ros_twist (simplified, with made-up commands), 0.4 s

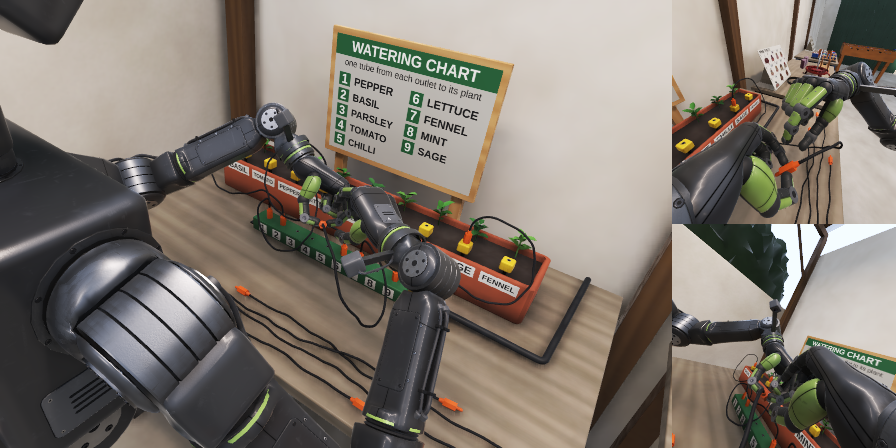R 451 -123 242, 25 72 -64, 44 50 74, 22, tips 15 21 124, 15 73 125, 6 43 74, -10 40 66, -21 39 60. L 457 -96 204, -53 -39 -75, -60 80 1, 5, tips 17 -28 107, 20 -51 108, 7 -45 63, -10 -43 56, -22 -42 51. Base. Camera -97 -470 664, 70 45 -56, 58 -81 8

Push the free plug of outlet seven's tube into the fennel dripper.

right_twist: {linear: {x: -0.009, y: 0.035, z: -0.025}, angular: {x: 0.12, y: 0.00, z: -0.15}}
right_gripper: {position: 0.015}
right_thumb: {thumb_x: 0.000, thumb_y: 0.010, thumb_z: 0.000}
right_index: {index_x: 0.001, index_y: -0.012, index_z: 0.000}
right_middle: {middle_x: 0.000, middle_y: 0.000, middle_z: 0.000}
right_ring: {ring_x: 0.000, ring_y: 0.000, ring_z: 0.000}
right_little: {little_x: 0.000, little_y: 0.000, little_z: 0.000}
left_twist: {linear: {x: 0.000, y: 0.000, z: 0.000}, angular: {x: 0.00, y: 0.00, z: 0.00}}
left_gripper: {position: 0.000}
left_thumb: {thumb_x: 0.000, thumb_y: 0.000, thumb_z: 0.000}
left_index: {index_x: 0.000, index_y: 0.000, index_z: 0.000}
left_middle: {middle_x: 0.000, middle_y: 0.000, middle_z: 0.000}
left_ring: {ring_x: 0.000, ring_y: 0.000, ring_z: 0.000}
left_little: {little_x: 0.000, little_y: 0.000, little_z: 0.000}
cmd_vel: {linear: {x: 0.000, y: 0.000}, angular: {z: 0.000}}
